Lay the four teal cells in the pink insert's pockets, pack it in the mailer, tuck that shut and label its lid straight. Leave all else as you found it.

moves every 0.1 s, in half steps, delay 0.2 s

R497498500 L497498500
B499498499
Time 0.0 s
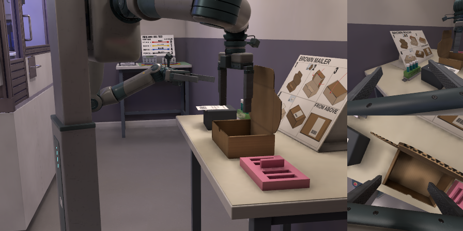C511 R547555554500600500541500409128e523479473 L535544669580507440441490420128e402569706

B495493496
B489485492
B483478488
B478471484
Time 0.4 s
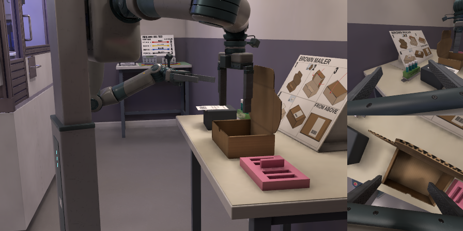C511 R546555550500600500540500408128e521478469 L535544665579507439440490421128e402569703

B473464480
B469458477
B465453474
B461450471
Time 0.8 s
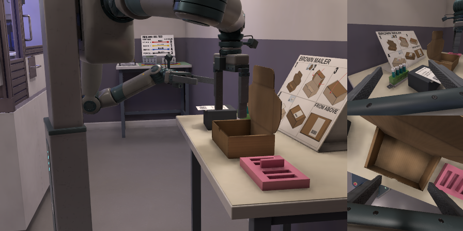C511 R538555527500600500535500406128e509478447 L534544642576507435436490424128e403569687

L497498500 B458446469
B456444468
B455442468
B455441467
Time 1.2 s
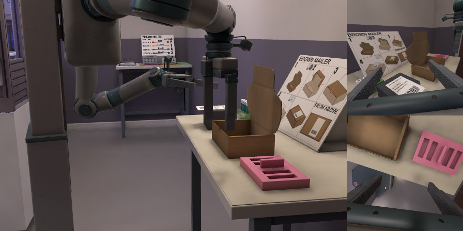C511 R524555491500600500527500404128e488478414 L529544606570507429430490430128e403569663

B456441467
B457443468
B458446469
B460449471
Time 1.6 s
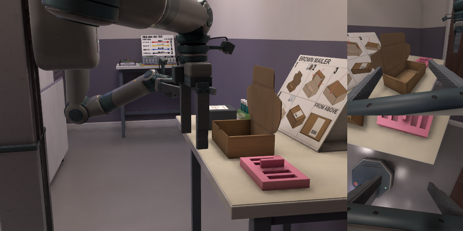C511 R504555453500600500518500402128e462478381 L521544567563507423423490437128e400569636

B464453473
B468458477
B473464480
B478470483
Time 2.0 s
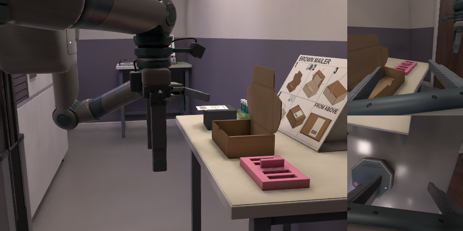C511 R485555424500600500510500401128e437479355 L510544536557507418419490443128e396569614

B483477487
B488484491
B494492495
hold
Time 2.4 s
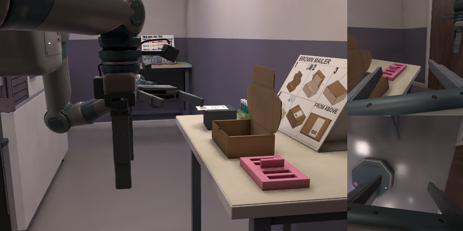C511 R474555408500600500506500400128e424479343 L504544520554507416416490446128e393569604

hold
hold
hold
hold
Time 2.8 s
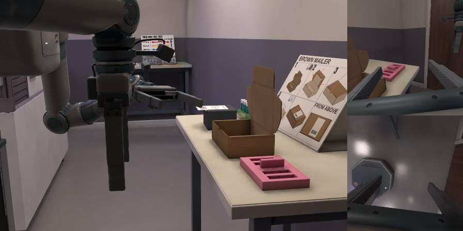C511 R475555409500600500506500400128e423479342 L505544521553507416416490446128e393569603

hold
hold
hold
L504500508503500500460
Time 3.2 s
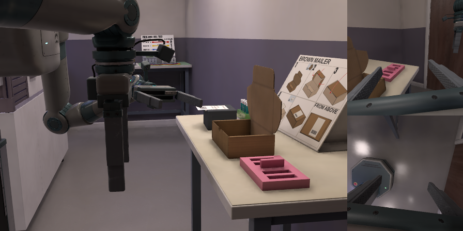C511 R475555408500600500506500400128e423478342 L504544520553507416416490446128e393569603

L509500515507502501460
L518502528516506503460
L530504543526508503460
L541508560536510506460
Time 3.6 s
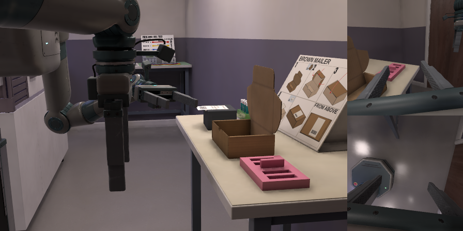C511 R475555409500600500506500400128e423479342 L506544521552510415416491447088e395569605

L550510572543512507460
L556510580548514508500
L558510584551514508500
L558510587551514508473
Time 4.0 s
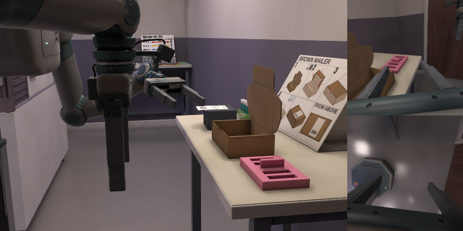C511 R475555409500600500506500400128e423479342 L512546531547529416413499451065e410563617

L559510589552514509500
L559510589552514509500
L560508591552514509500
L560508591551514508500
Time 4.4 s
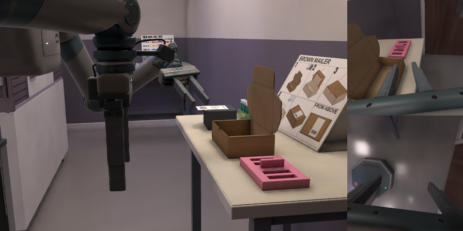C511 R475555409500600500506500400128e423478342 L522548544538552424409507459038e429551630

L559506592551514508500
L558506594551514508500e600424520
L558504594552514509500
L558504594552514509500
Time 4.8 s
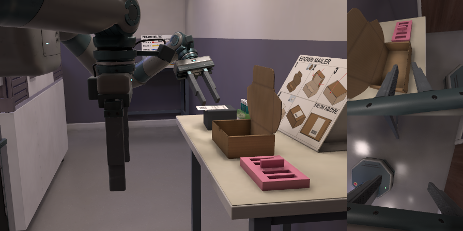C511 R475555409500600500506500400128e423478342 L531550557530572438406512469038e444539636

L559504592552514509500
L559504595551514508500
L559502595551514508500
L559500595551514508500
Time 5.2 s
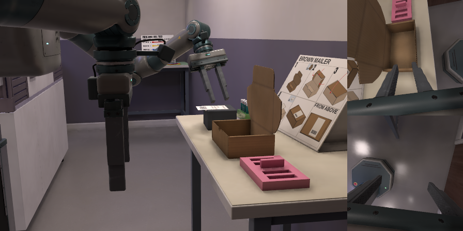C511 R475555409500600500506500400128e423478342 L540551571522588457403514480038e458528637

L559500595552514509500e575422487
L559500595553514508500e571416489
L559498595553514508500e568418486
L559498595552514506500e563416487
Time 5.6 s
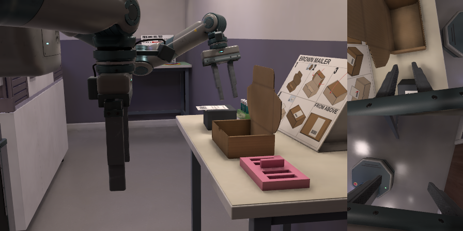C511 R475555409500600500506500400128e423478342 L551552587514598484401513493038e469516636

L561496596551514508500e559420481
L561494596551514508500
L562494598551514508500
L561494596552514506500
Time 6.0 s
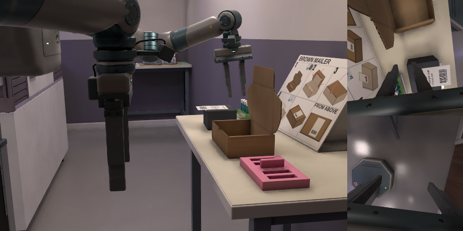C511 R475555409500600500506500400128e423478342 L560552602509599509400509504038e478504634

L560496594552514506500
L554506586547514505500
L545518571537512505500
L530530548526508503500
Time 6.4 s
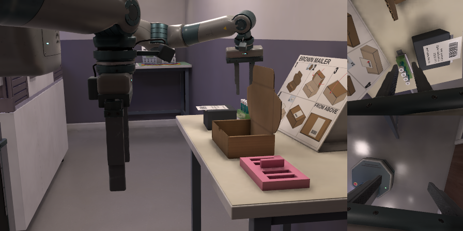C511 R475555409500600500506500400128e423478342 L568551614506595531401503512038e486497628

L517532527
L505526512508502499500
hold
hold
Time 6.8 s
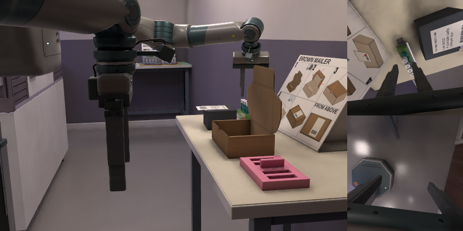C511 R475555409500600500506500400128e423477342 L572556620506591541401500515038e489497624

hold
hold
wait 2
L496498502
hold
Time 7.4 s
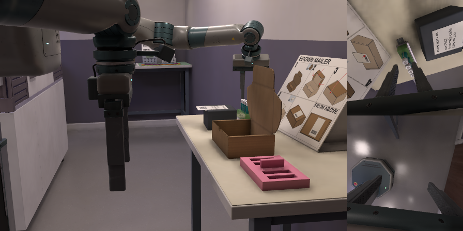C511 R475555409500600500506500400128e423477342 L572557620506591542401500515038e489497624

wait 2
L496502502
L496510502
L494522501
L496536499
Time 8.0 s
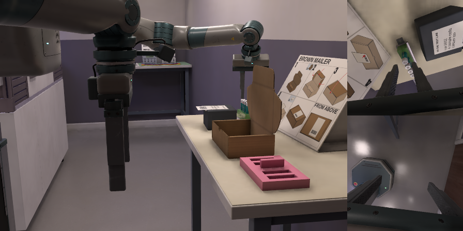C511 R475555409500600500506500400128e423477342 L572557620506591542401500515038e488497624

L496544499
L496548499
L496542499
L496530502
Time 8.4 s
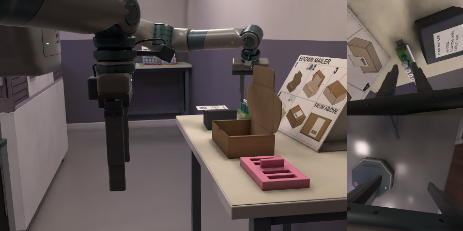C511 R475555409500600500506500400128e423477342 L572562620506591542401500515038e488500623

L497516500
hold
hold
hold
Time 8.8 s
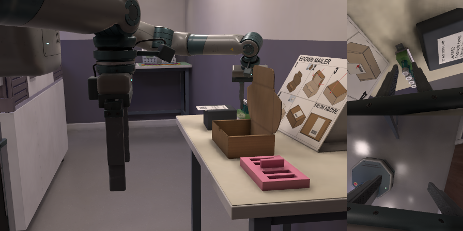C511 R475555409500600500506500400128e423477342 L572567620506591542401500515038e488502623

hold
L497500503500500500462
hold
hold
hold
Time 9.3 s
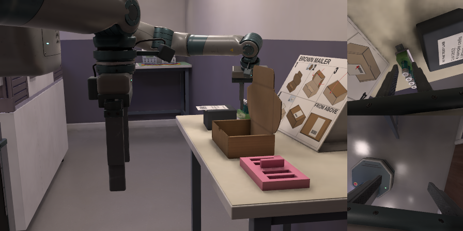C511 R475555409500600500506500400128e423477342 L572567620507591542401500515018e488502623

L496492502
L496482502
L494458501
L493430496498498499500
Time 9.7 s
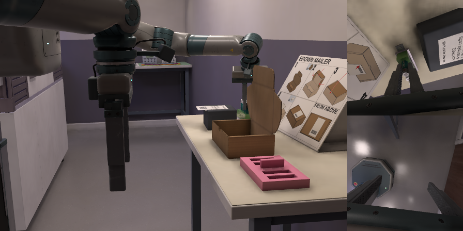C511 R475555409500600500506500400128e423477342 L572567620507591542401500515017e488502623

L478416477494492495500
L454420446486482489500e487476531
R496498499 L435436415480472481500e480480540
L424456394474466478500e478484539
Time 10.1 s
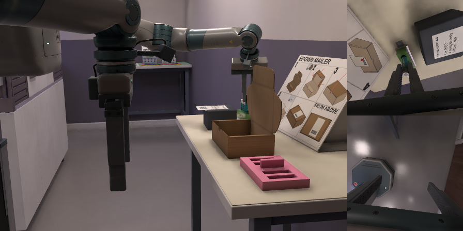C511 R475555409500600500506500400128e423477342 L570556617508591540401503512017e487498626

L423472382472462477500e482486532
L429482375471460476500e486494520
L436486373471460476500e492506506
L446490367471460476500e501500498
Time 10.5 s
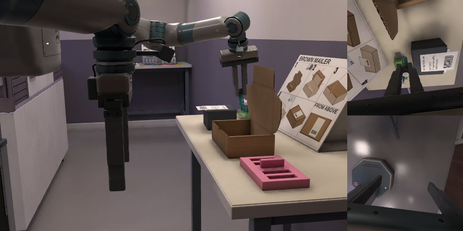C511 R475555409500600500506500400128e423477342 L559551600513594530402516493017e483496632

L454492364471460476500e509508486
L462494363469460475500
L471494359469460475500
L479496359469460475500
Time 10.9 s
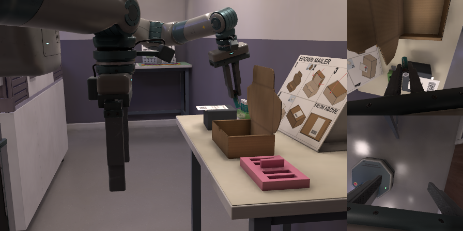C511 R475555409500600500506500400128e423477342 L551549577522596519410527467007e483497631

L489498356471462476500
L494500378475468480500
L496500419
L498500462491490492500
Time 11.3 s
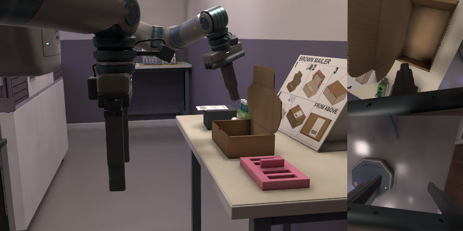C511 R475555409500600500506500400128e423477342 L550549559530595511421532448000e487503623

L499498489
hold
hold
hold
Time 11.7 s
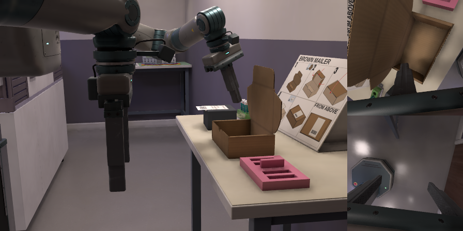C511 R475555409500600500506500400128e423477342 L550549554533594509424532443000e488505621

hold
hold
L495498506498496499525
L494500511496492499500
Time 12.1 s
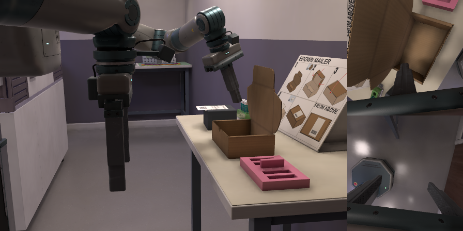C511 R475555409500600500506500400128e423477342 L550549553533594509424532443000e488505621

L492502519490484497500
L488504527484478494500
L484506536481468492500
L480506543476462491500
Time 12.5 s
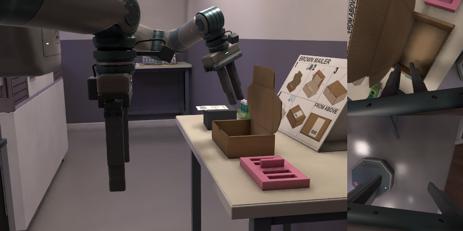C511 R475555409500600500506500400128e423477342 L549550555534594507428530437025e486506623

L479506548472458490500
L479506550472456490500
L479506550472456490500
L479506550472456490500
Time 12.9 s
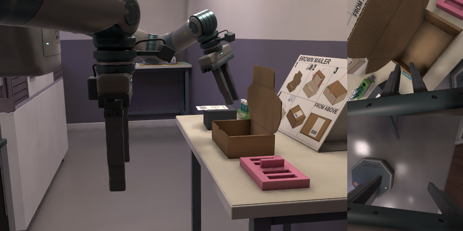C511 R475555409500600500506500400128e423477342 L546551562538593502445524420025e478510631

L479506550470456489500
L479508550470456489500
L481512549470454489500
L482518547472454490500
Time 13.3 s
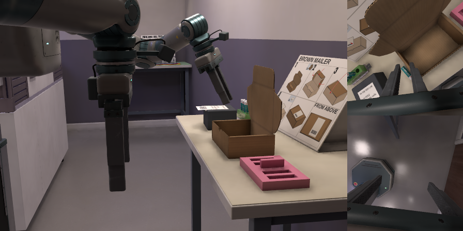C511 R475555409500600500506500400128e423477342 L543552570543590497469512406025e468514638

L485536540472454490500
L487556531472456490500
L489576520475460490500
L493584512478464489500
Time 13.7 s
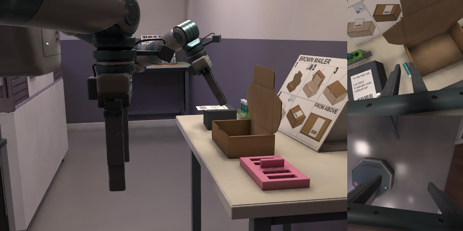C511 R475555409500600500506500400128e423477342 L541557575548587495490500400025e458519643

L495574506484472492500
L497556503487480494500
L499532502
hold
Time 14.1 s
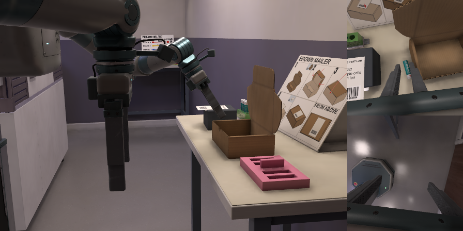C511 R475555409500600500506500400128e423478342 L541568577553585495507489401025e450527643

hold
L497502500
hold
hold
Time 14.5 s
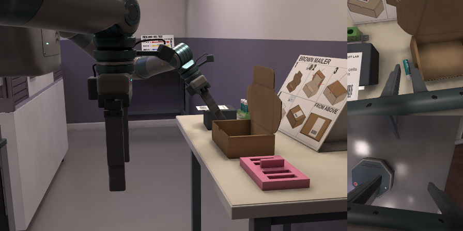C511 R475555409500600500506500400128e423478342 L541570577554584494509488401025e449529643

L498506499
L500514497
L501528493
L503538490
L503542490
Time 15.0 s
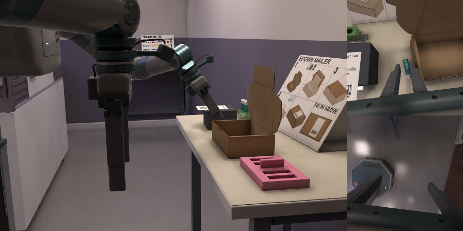C511 R475555409500600500506500400128e423478342 L541572576554584494509488401025e448529642

L501540493
L499534494500502500500
L497526497
L497518497
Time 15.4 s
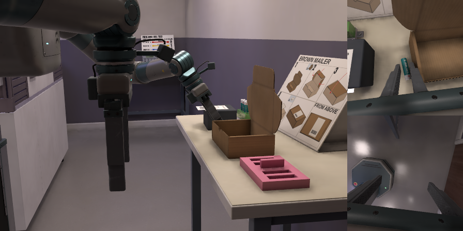C511 R475555409500600500506500400128e423478342 L542578575554584494509488401025e448533640

hold
hold
hold
L499498502
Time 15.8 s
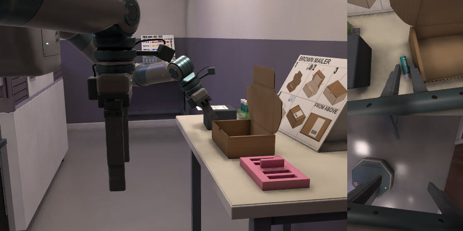C511 R475555409500600500506500400128e423478342 L541581574553584494508488401025e447533640

hold
L499498502500500500475
hold
hold
hold
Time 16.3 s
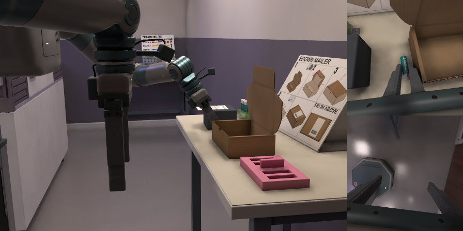C511 R475555409500600500506500400128e423478342 L542581574553584494508488401017e447533640

L499496502
L497486503
L497472503
L498444506
L498418506
L497390503e537456512
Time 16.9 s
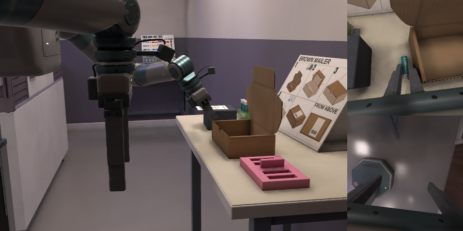C511 R475555409500600500506500400128e423478342 L541578574553584494508488401017e448532640

L498376490e551452503
L501394452502500504500
L502426409504500508500
L504462372504500511500
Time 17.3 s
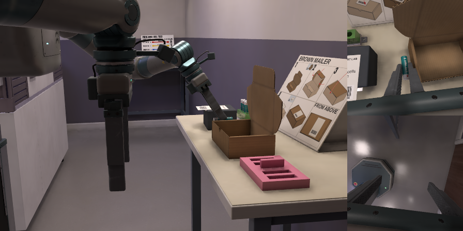C511 R475555409500600500506500400128e423478342 L542563574554584494508488401017e454526641

L507482353503498513500e611514374
L506492347503500513500e613490378
L506494347503500513500e614462387
L506496347504500511500e614442389
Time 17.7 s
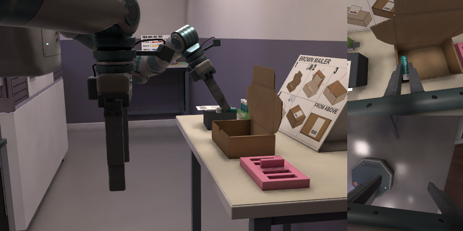C511 R475555409500600500506500400128e423478342 L543557556549587495509490401017e471528625

L508498349504500511500e607436386
L508500349503500513500e599432379
L511500348503500513500e585444368
L514500348503500513500
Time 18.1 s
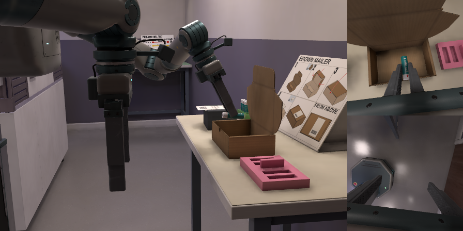C511 R475555409500600500506500400128e423478342 L545557532543590498510493401017e488519608

L515504349503500513500
L518506349503500513500
L522506350502500510500
L527508351502500510500
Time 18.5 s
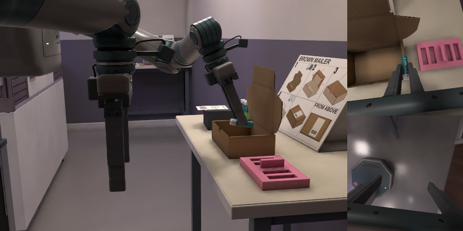C511 R475555409500600500506500400128e423478342 L548558506535594500511496401017e498513585

L529510351502500510500
L533512353502500510500
L534516357502502510500
L533524372501502508500
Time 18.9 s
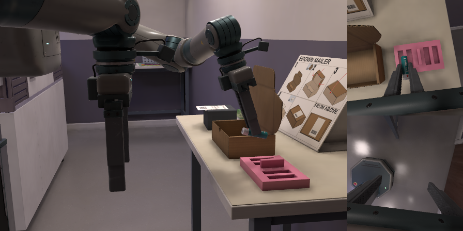C511 R475555409500600500506500400128e423478342 L552560486530595502511498401017e501509560

L528534391501500506500
L520538426499500504500
L511536458
L506524484
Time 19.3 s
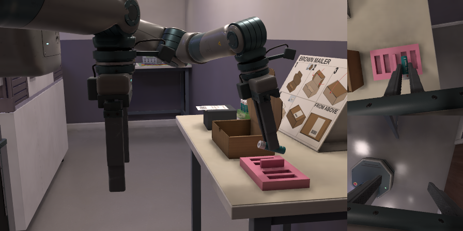C511 R475555408500600500506500400128e423478342 L557564466524597503511500401017e499504537

hold
L499504502
hold
hold
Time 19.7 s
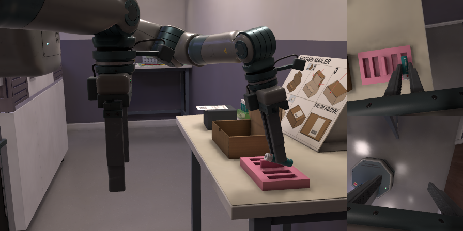C511 R475555409500600500506500400128e423478342 L559568462524597502511500401017e498504534

hold
L499502502
L500506503501500498500
L503518503
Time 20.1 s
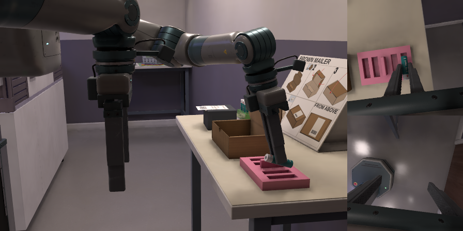C511 R475555408500600500506500400128e423478342 L559568462524597502511500401017e497504534

L507526501501500496500
L509534502
L510534500
L509530502
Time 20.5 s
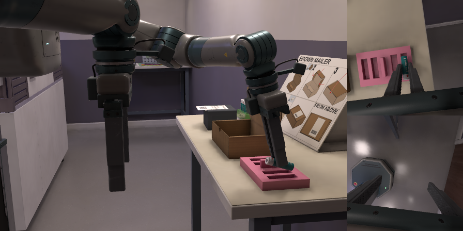C511 R475555409500600500506500400128e423478342 L560571462525597503511500401017e497505532

L506522502
hold
hold
hold
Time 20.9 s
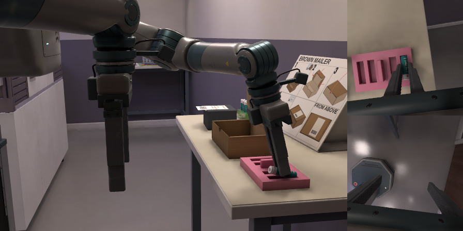C511 R475555409500600500506500400128e423478342 L561576462526597503511500401017e496506530

hold
hold
hold
L496496505
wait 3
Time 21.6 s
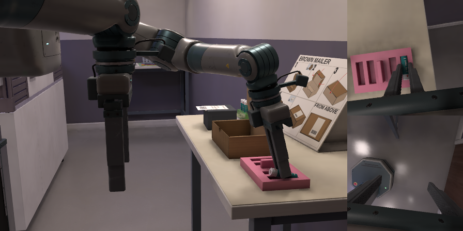C511 R475555409500600500506500400128e423478342 L561577462526597503511500401017e496506531

hold
L497496503500500500510
L497496503500500500507
hold
hold
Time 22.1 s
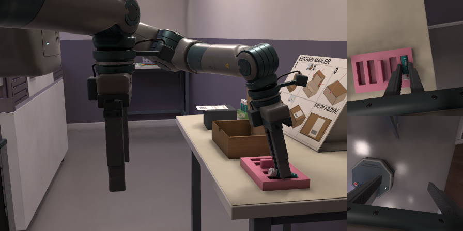C511 R475555409500600500506500400128e423478342 L561576462526597503511500401027e496506531

L497496503
L497486503
L497472503
L494446511500502500500
